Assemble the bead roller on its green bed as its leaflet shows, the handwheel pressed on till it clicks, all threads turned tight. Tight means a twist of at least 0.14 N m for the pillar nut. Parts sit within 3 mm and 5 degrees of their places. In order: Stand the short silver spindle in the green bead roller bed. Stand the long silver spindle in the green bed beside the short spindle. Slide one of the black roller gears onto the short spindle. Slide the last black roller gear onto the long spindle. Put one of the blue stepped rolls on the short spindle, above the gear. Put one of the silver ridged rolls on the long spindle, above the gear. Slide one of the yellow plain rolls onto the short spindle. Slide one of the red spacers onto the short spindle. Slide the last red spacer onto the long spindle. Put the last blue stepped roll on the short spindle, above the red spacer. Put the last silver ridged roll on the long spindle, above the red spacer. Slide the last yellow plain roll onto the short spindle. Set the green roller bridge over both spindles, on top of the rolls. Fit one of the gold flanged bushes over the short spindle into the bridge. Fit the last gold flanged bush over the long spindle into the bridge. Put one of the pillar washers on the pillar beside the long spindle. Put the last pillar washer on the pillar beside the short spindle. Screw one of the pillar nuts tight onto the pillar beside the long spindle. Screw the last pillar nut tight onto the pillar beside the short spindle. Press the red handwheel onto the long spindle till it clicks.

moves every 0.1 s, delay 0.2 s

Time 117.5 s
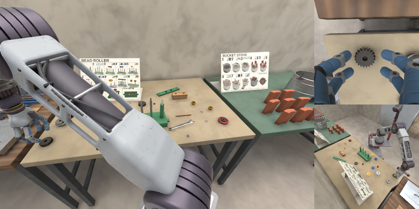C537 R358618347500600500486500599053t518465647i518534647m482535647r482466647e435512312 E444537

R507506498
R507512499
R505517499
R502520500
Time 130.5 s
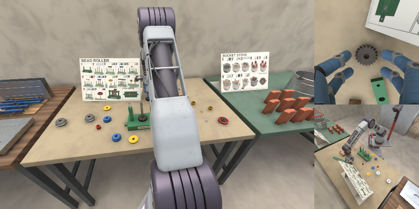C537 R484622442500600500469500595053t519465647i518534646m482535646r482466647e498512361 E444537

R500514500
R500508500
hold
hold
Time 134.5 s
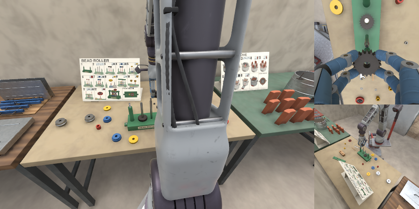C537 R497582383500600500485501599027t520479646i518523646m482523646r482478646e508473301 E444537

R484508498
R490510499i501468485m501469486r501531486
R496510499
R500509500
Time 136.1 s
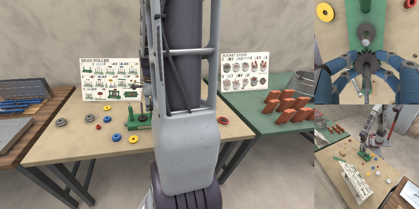C537 R491606382500600500485500599029t519478646i518523646m482523646r482477646e504477315 E444537

R500509500i500490497m500491498r500511497
Rt499507498
R500499500t499506498
hold
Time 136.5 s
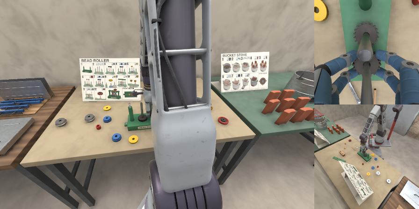C537 R491612382500600500485500599030t519478646i518524646m482524646r482477646e503479319 E444537

Rt500505499i500493498m500493498r500508498
Rt500502499i500497499m500498499r500503499
Rt500499500i500501500m500501500r500499500
hold
Rt500499500i500501500m500501500r500499500
Rt500499500i500501500
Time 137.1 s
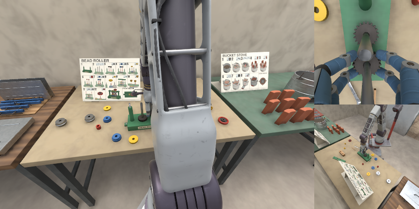C537 R491612382500600500485500599032t519476646i518525647m482525646r482476647e503479319 E444537

Rt500497500i500503500m500503500r500497500
Rt500493500i500506500m500507500r500493500
Rt500491500i500508500m500508500r500491500
hold
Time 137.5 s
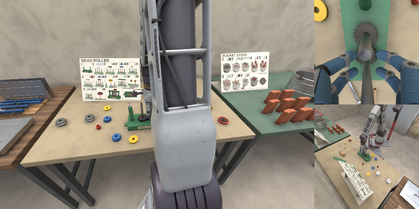C537 R491612382500600500485500599036t519474646i518527647m482527646r482474647e503479319 E444537

hold
hold
hold
hold
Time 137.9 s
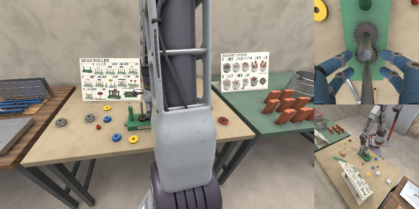C537 R491612382500600500485500599051t519466646i518534647m482533646r482466647e503479319 E444537

R500498500
R500492500
R500484500
R499471499
R497458498
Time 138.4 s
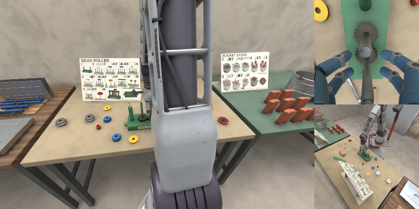C537 R491608382500600500485499599051t519466646i518534647m482534646r482466647e504478317 E444537

R490447493
R482445489
R472457482
R463475477
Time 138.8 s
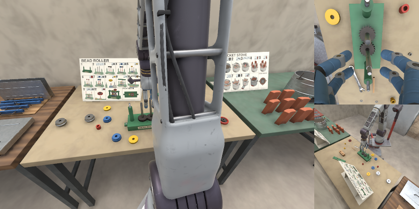C537 R486588379500600501485499599051t519466646i518534647m482534646r482466647e506473302 E444537

R455497472
R451515469
R452530470
R455539472
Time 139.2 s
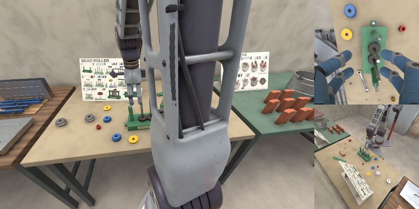C537 R469584368500600501485500599051t519466646i518534647m482534646r482466647e503472295 E444537

R459546475
R464549478
R471548482
R478544487
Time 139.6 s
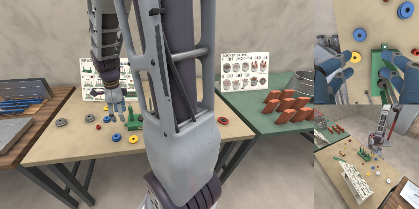C537 R451602357501600500485500599051t519466646i518534647m482534646r482466647e493475302 E444537

R488533492
R495521497
R498510499
hold
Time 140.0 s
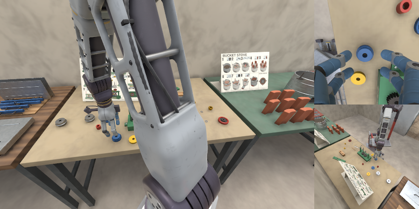C537 R445616353500600500485500599051t519466646i518534647m482534646r482466647e484479310 E444537

hold
R501500500500501500500
hold
hold
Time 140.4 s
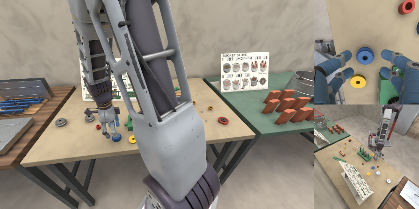C537 R445617353500600500486500599051t519466646i518534647m482534646r482466647e483479310 E444537

R503504499
R505508498
R505514499
R503519499
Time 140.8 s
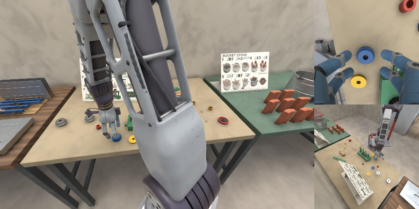C537 R446619353500600500486500599051t519466646i518534647m482534646r482466647e483480311 E444537

R501520500
R500518500
R500514500
R500512500
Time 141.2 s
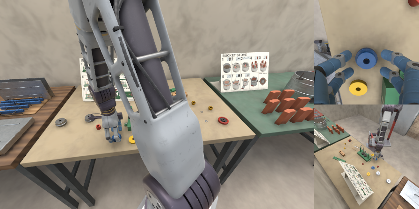C537 R447627353500600500486500599051t519466646i518534647m482534646r482466647e479483316 E444537

hold
R500503500
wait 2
Rt500503500i500497500m500497500r500503500
Rt500505500i500495500m500495500r500505500
hold
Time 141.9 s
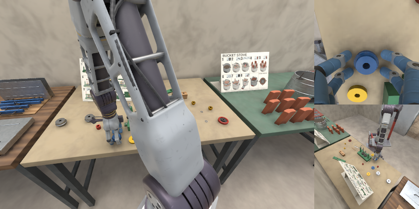C537 R447629353500600500486500599051t519466646i518534646m482533646r482466646e477484318 E444537

Rt500505500m500495500
Rt500505500i500495500m500495500
Rm500495500r500505500
Rt500505500i500495500m500495500
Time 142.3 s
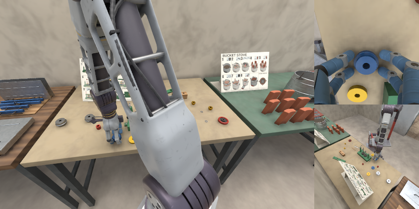C537 R447629353500600500486500599042t519473646i518531646m482529646r482467646e477484318 E444537

Rt500505500m500495500
Ri500495500m500495500r500505500
Rt499500500i500496500m500500501
Ri500496500r500504500
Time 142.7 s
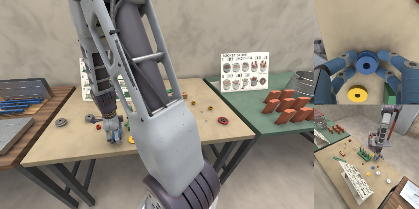C537 R447629353500600500486500599034t519475647i518526646m482525647r482471646e477484318 E444537

Ri500496500m500501500r500504500
Ri500495500r500504500
Ri500501500r500504500
Rt500502499i500497499m500497499r500502499
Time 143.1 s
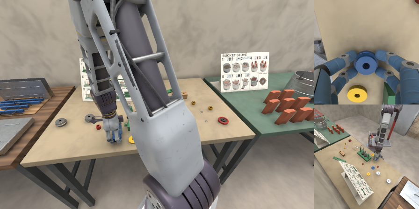C537 R447629353500600500487500599033t518475647i518524647m482524646r482474646e477484318 E444537

Rt500508498i500489497m500488497r500510498
Rt500513496i500481494m500480494r500517495
Rt500515496i500479493m500479493r500519494
R500499500i500482494m500481494
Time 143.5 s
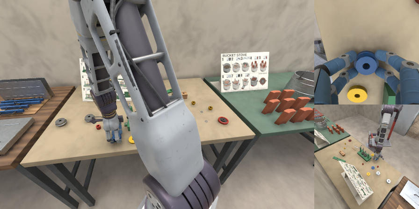C537 R447629353500600500486500599030t518476646i518522646m482522646r482476646e477484318 E444537

R500493500t500514496m500482494
R500482501
R502468502
R506456504
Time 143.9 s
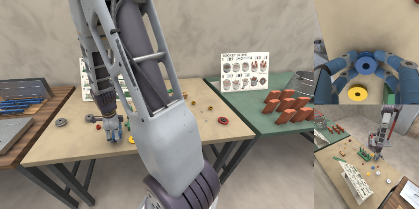C537 R447626353500600500486500599028t519477646i518521646m482522646r482477646e479482316 E444537

R511448508
R518446514
R524447519
R529452523
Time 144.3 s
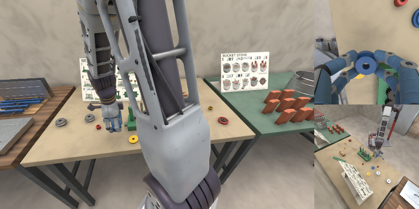C537 R452606356500600500486500599028t519477646i518521646m482522646r482477646e492475304 E444537

R533457526
R537463530
R540468532
R539475531
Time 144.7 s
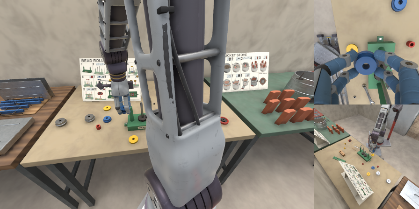C537 R465588367499600500486500599028t519477646i518521646m482522646r482477646e502472297 E444537

R536483528
R528492522
R518500514
R509503507
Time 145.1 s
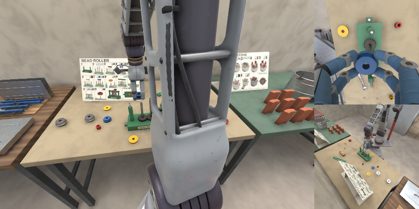C537 R480580379499600500486500599028t519477646i518521646m482522646r482477646e505472299 E444537

hold
R500500501
hold
hold
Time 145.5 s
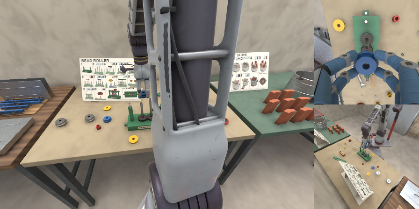C537 R482581381500600500486500599028t519477646i518521646m482522646r482477646e505473300 E444537

R497505500
R494512500
R491520500
R490524499
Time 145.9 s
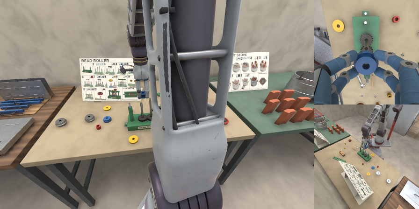C537 R481583381500600500486500599028t519477646i518521646m482522646r482477646e504473302 E444537

R493521500
R497516500
R500517500
R500522499
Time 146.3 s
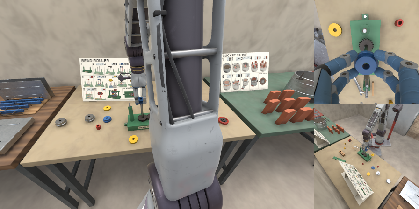C537 R478592380500600500486500599028t519477646i518521646m482522646r482477646e502475307 E444537

R500529499
R499533500
R499536500
R500535500
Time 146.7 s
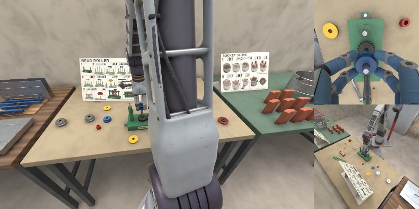C537 R478604380500600500486500599028t519477646i518521646m482522646r482477646e500477314 E444537

R500529500
R500520500
R500509500
hold
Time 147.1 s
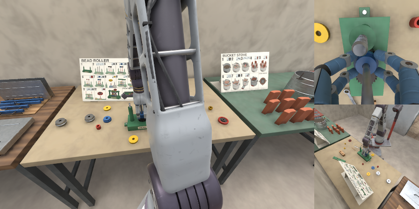C537 R478616380500600500486500599028t519477646i518521646m482522646r482477646e497481322 E444537

R500499500
Rt499513495i501482493m501482493r501518494
Ri501482493m501482493r501518494
R500500500t499510497i501486496m501486496r501514496
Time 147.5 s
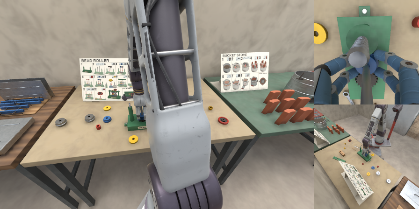C537 R478617380500600500486500599028t519477646i518521646m482522646r482477646e497481323 E444537

Rt500503499i500495499m500495499r500505499
R500499500t501500500i500501500m500501500r500499500
Rt500499500
hold
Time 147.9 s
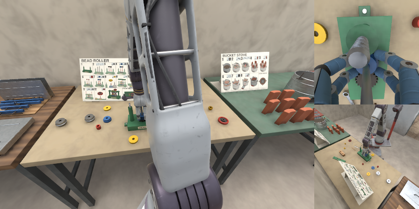C537 R478617380500600500486500599030t519476646i518522647m482523647r482476646e497481323 E444537

Rt500499500i500500499m500501500r500499500
Rt500497500i500502500m500503500r500498500
Rt500493500i500509500m500508500r500493500
Rt500491500i500511500m500510500r500490500
Rt499494500i500509500r500493500
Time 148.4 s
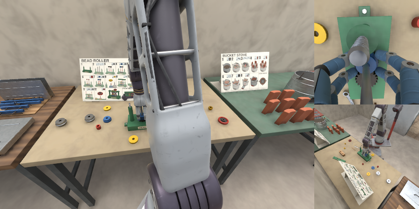C537 R478617380500600500486500599035t519473647i518524646m482525646r482473646e497481323 E444537

Rm500504500r500497500
hold
hold
hold
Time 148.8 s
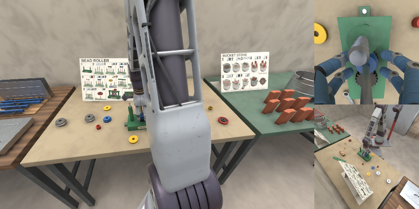C537 R478617380500600500486500599052t518466647i518534646m482534646r482466646e497481323 E444537

R500499500
R500493500
R500484500
R499470500
R495458500
R484450501
